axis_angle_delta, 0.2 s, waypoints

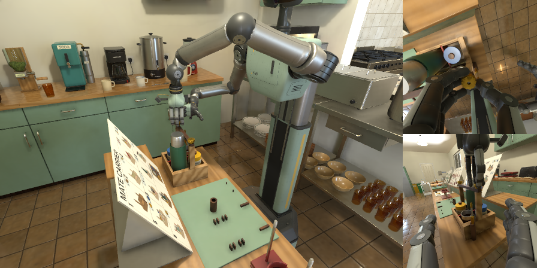R 448 -199 188, 50 87 -3, 87 -50 -1, 126, tips 0 -75 145, 23 74 147, 0 74 147, -23 74 147. L 545 -93 233, 0 -1 -100, -41 -91 1, 23, tips 0 19 145, 23 -10 145, 0 -21 147, -23 -11 145. Base. Camera 851 810 682, -38 -79 -48, -90 43 0

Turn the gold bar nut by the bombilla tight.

right position: 0.0 0.0 0.0
left position: 0.0 0.1 0.0; rotation: -0.01 -0.01 -1.00 27.5; gripper: 0.7; thumb: 0.0 -0.9 -0.3; index: 0.0 0.1 0.0; middle: 0.0 1.4 -0.4; ring: 0.0 0.0 0.0
base: 0.0 0.0 0.0
